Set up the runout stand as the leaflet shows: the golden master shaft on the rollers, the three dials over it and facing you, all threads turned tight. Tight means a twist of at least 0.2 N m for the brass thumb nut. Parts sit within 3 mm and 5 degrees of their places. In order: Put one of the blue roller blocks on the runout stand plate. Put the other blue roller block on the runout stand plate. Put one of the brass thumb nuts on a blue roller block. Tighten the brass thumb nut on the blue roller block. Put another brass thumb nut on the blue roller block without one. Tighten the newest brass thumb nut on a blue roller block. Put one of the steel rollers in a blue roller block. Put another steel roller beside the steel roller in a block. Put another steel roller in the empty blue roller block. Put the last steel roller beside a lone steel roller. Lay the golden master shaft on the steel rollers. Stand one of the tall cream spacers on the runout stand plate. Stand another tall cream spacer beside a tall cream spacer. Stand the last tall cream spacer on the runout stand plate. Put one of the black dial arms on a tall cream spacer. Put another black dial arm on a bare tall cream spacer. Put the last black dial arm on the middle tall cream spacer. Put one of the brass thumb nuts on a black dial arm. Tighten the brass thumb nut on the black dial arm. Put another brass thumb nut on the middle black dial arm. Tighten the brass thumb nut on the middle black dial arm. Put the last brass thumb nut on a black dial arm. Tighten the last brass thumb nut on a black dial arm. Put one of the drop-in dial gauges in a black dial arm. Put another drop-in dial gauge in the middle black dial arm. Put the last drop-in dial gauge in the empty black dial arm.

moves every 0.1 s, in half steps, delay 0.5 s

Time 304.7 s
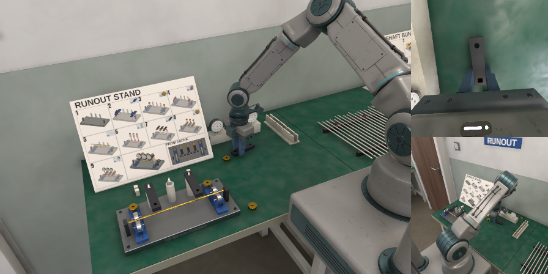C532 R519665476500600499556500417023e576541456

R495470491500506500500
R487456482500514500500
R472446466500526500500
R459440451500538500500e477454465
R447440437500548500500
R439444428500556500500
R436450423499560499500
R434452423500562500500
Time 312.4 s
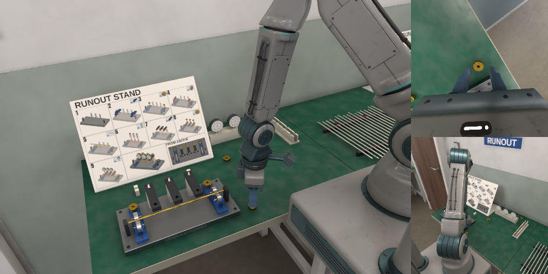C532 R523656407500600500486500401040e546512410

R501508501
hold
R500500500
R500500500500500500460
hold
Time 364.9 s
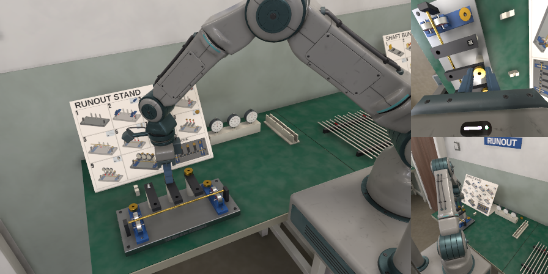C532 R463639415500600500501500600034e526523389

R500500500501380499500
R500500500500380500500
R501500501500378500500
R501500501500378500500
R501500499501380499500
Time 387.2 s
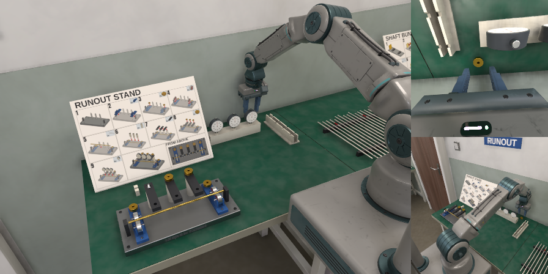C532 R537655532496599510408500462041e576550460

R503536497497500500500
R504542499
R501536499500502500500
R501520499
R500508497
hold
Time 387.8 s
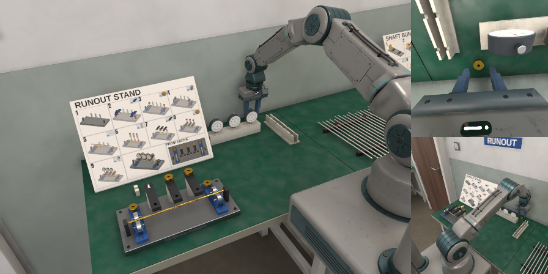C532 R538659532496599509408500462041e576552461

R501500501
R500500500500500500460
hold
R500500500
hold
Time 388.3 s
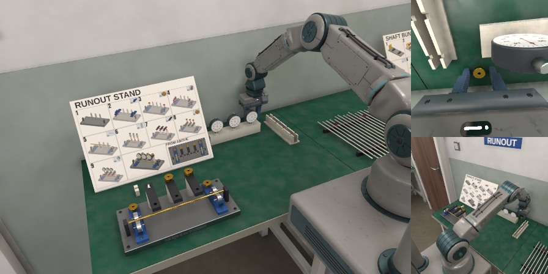C532 R538664532496599509407500463041e575556462

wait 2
R500494500
R500484500
R500460500
R501438499
R500414497500498500500
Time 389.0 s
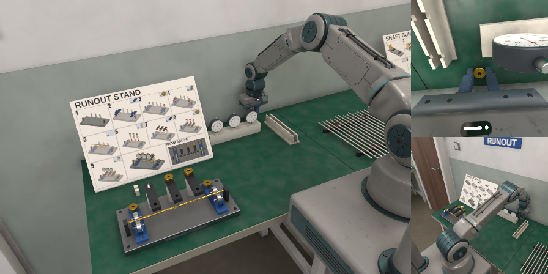C532 R538664532496599509407500463024e575556462

R496402493500494500500
R486406481500482500500
R472420463500466500500
R457442439500448500500
R444460422499432499500
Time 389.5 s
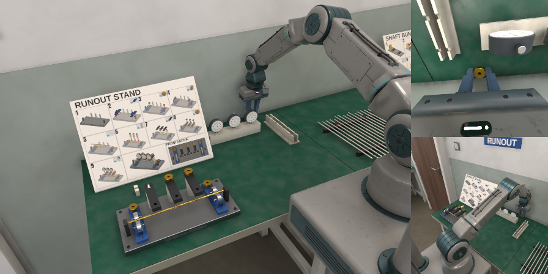C532 R538652532496599510407500462024e577547459

R434472411499422499500
R430478407500416500500e507470483
R430482404500414500500
R430484404500414500500
R429486402500414500500
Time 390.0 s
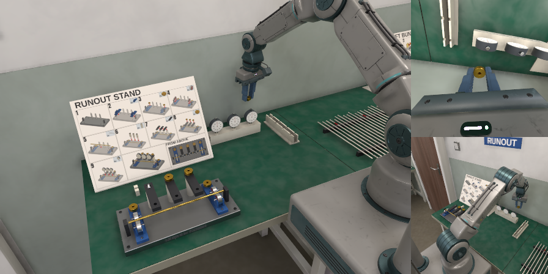C532 R529633519493599508428500430024e579532452

R429486402500414500500
R430488404499414499500
R430492404499414499500
R432494403500414500500
R432494403500414500500
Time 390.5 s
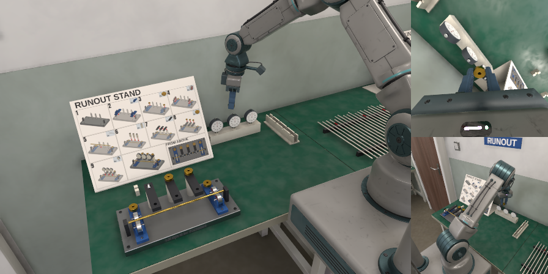C532 R510628494489599501500501400024e578525447

R432496403500414500500
R430500404500416500500e455526500
R432500403500416500500
R433502404500414500500
R433504404500414500500
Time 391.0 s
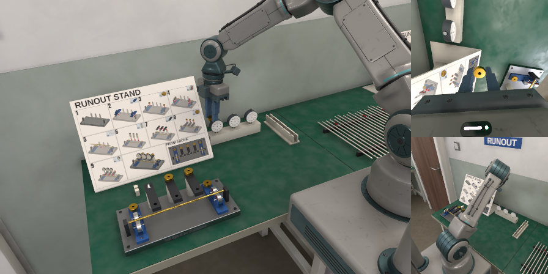C532 R492625468493599493572500431024e570526445

R432506405500414500500
R432508405500414500500
R433512407500414500500
R434514408500416503500
R438518413500422503500
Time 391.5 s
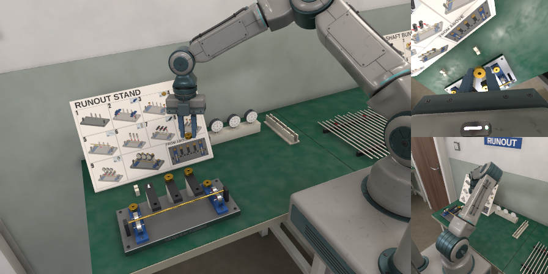C532 R474626442500599490600500504024e556534443

R449522428500436500500e438548464
R461526447500452500500
R478526472500470500500
R492520488501486501500
R497510497
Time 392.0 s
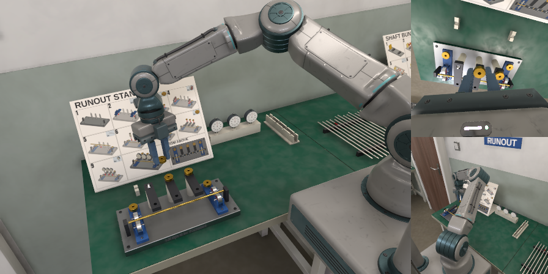C532 R457628420506599492573501568024e539543437

hold
hold
hold
hold
hold
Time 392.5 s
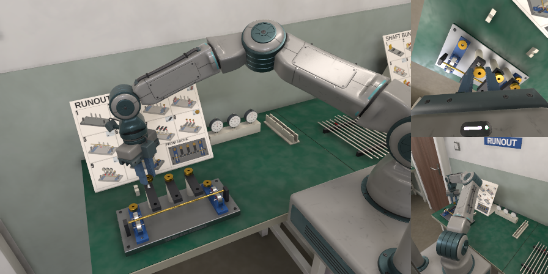C532 R450635409509600495547500588024e529552430

R500502500499500499500
R497504500500500497500
R497506500
R500508500
R500510500
R500510500
R500510500
R503508500
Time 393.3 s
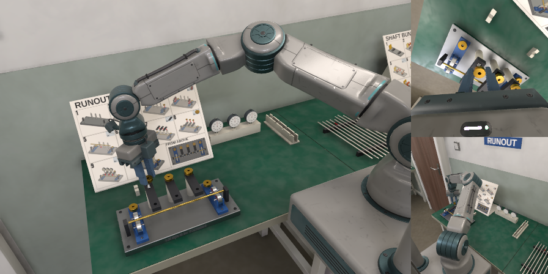C532 R450635410510599495548500588024e528553430

R503508500
R500498500500500500500
R503498500
hold
hold
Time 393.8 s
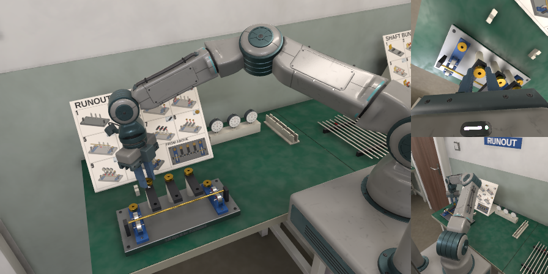C532 R449638410509599495548500588024e527554430

hold
hold
R503498500500500500510
R503500500499500499500
hold
R500500500
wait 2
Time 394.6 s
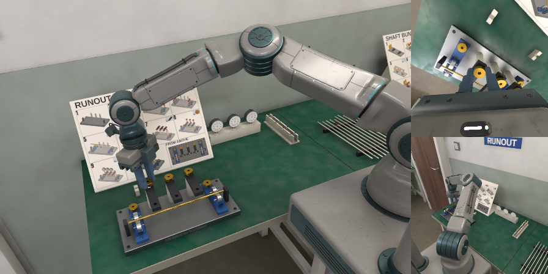C532 R449638410509599495548500588024e527554430

hold
R500500500503500503500
R500500500504500504500
R500500500505500509500
R500500500505500512500
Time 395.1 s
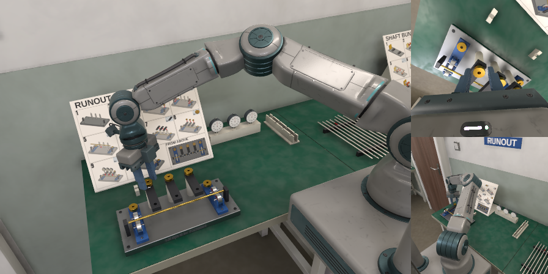C532 R450638410510599495548500588034e527554430

R500500500504500510500
R500500500504500507500
hold
hold
hold
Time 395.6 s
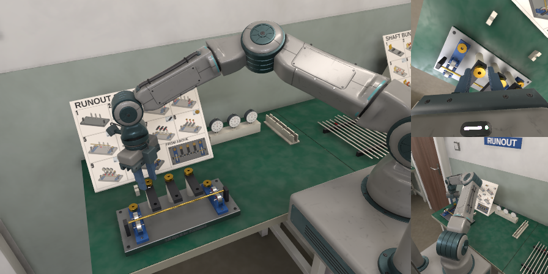C532 R450638410505600498548500588034e528553430

R500500500500500500466
hold
hold
hold
hold
hold
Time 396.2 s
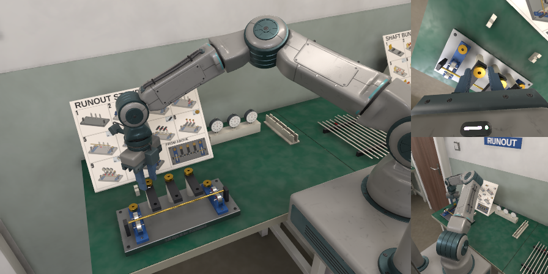C532 R450638410501600500548500588034e530550431

R500500500500550500500
R500500500500600500500
R500498500500620500500
R500498500500620500500e495478480
R500498500501620499500
R500498500500620500500
R501498501500622500500
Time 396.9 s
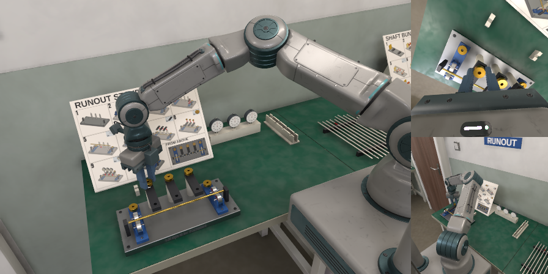C532 R450638410501600499568500573024e530548429

R501498501501622499500e493480474
R501498501501622499500
R501498499500620500500
R501498499500620500500
R501498499499620499500
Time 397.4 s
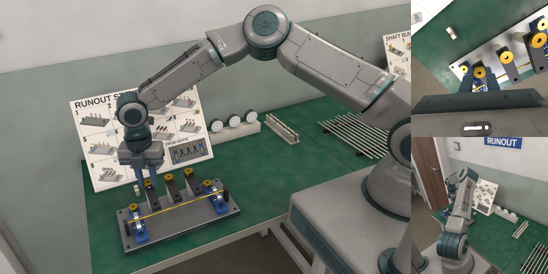C532 R449638410500600499596500471024e528541422

R501498499499622499500
R501498499500622500500
R501498499500620500500
R500498497499620499500e493492471
R500498497499620499500
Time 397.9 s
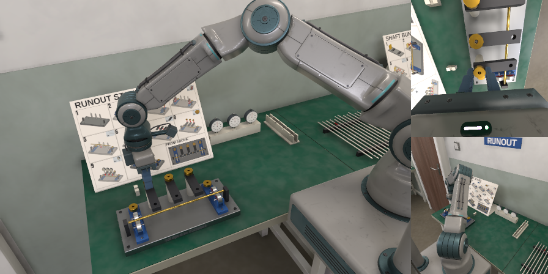C532 R449639410500600500526500404024e527537416

R500498497500622500500
R500498497500622500500
R500498497500620500500
R499498496500620500500
R499498496500620500500
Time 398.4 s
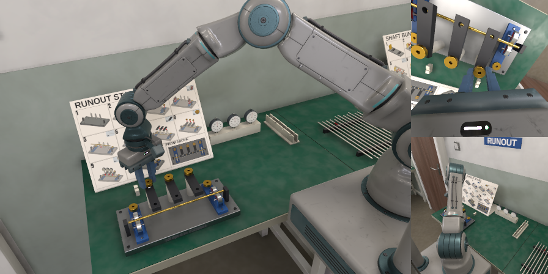C532 R450639410501600500417501444024e524533406

R499498496499620501500
R499498496499612501500
R497496497500572500500
R497494497
hold
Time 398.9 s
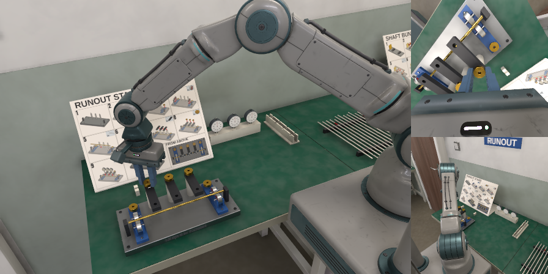C532 R450639410501600500414501550024e522531395

hold
R500500500500500500500
hold
hold
hold
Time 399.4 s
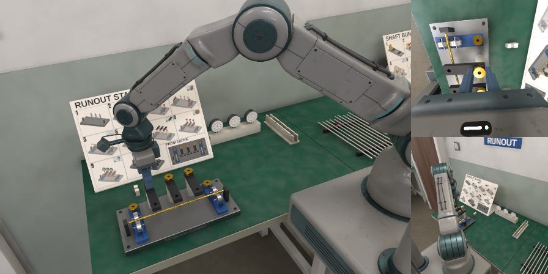C532 R450639410501600500462500593024e521531390

R500500500500500500500
hold
hold
hold
R500500500500500500510
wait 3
R500498500499488501500
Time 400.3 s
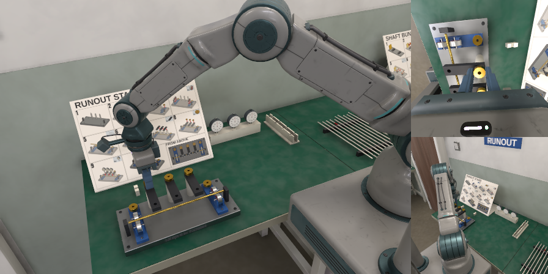C532 R450639410501600500463500593024e520531390

R499496499499444501500
R499494499500400500500
R500496497500382500500
R501498499500380500500
R500500500500378500500
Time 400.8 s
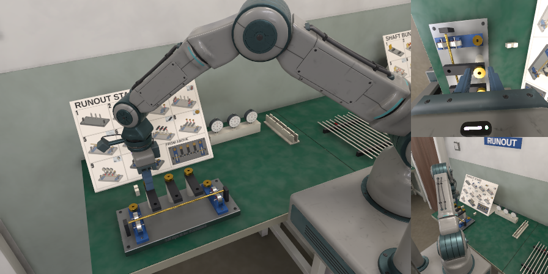C532 R450639410501600500460500592034e521531390

R500502500500378500500
R501502501500380500500
R501500501500380500500
R501500501500380500500e510510542
R500500500500380500500
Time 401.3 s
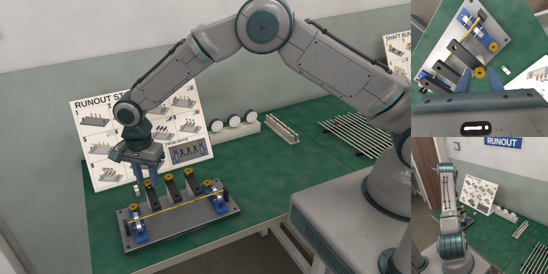C532 R450638410501600500403501524034e522531397

R501500501500380500500
R500500500500378500500
R500500500500378500500
R501502501500380500500
R501500501500380500500
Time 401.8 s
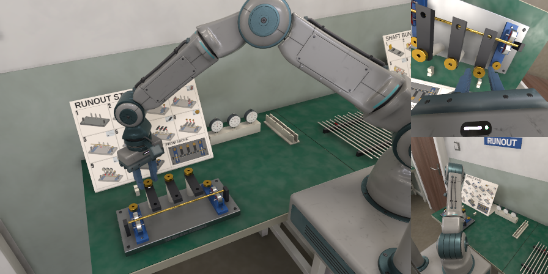C532 R450638410501600500446500416034e525534409

R501500499500380500500e508524536
R500500500500380500500
R501502501500380500500
R500500500500378500500
R501502499500378500500
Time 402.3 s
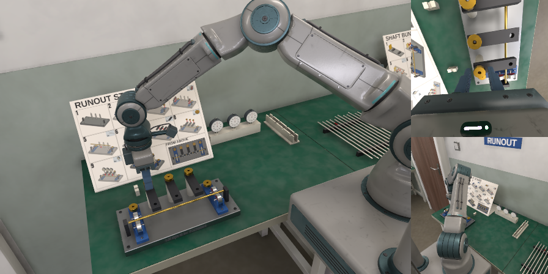C532 R450638410501600500552500415034e527538417

R501502501500380500500
R501502501500380500500
R500500500500380500500e506528527
R501500499500390500466
R500500500500434500500
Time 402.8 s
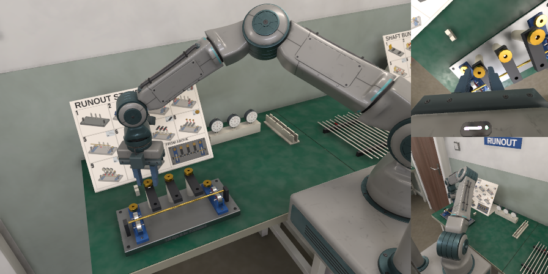C532 R449638410501600500599499511034e529544425

R500500500500476500500
hold
hold
R501500501500502500500
hold
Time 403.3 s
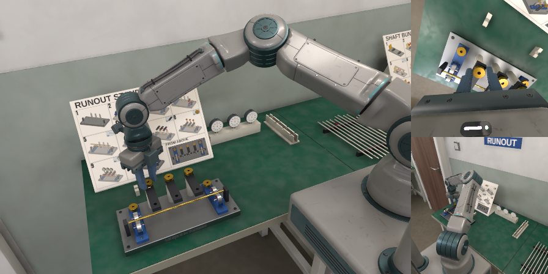C532 R450639410501600500549500587024e530550430

hold
R500500500500550500500
R500500500500600500500
R500500500500620500500
R500500500500622500500e496480480
R501500501500622500500
R501500501500620500500
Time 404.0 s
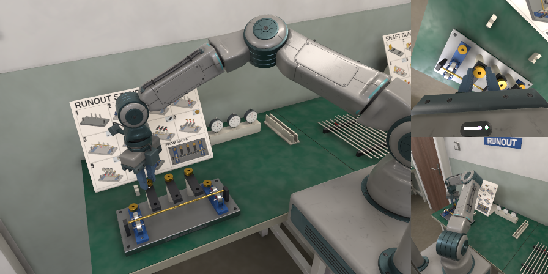C532 R450639410501600500548500588024e530550431

R501500501501620499500
R501500501501622499500
R501500501500622500500
R501500501500620500500e494482473
R501498499501620499500
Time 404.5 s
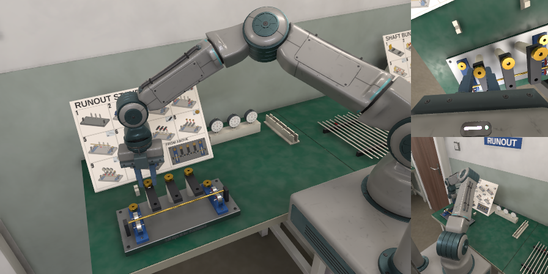C532 R449639410500600499600500504024e529544425

R501498499501622499500
R501498499500622500500
R501498499500620500500
R501498499499620499500
R501498499500622500500
